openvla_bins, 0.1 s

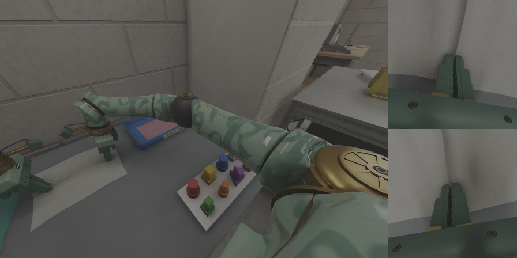R -333 110 502, -14 84 52, -66 -47 58, 2. L -469 186 410, 15 69 71, 66 47 -59, 2. Base. Camera 418, 0 -77 -63

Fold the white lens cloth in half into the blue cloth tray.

128 127 126 128 128 128 11 128 126 126 128 129 129 12 128 128 128
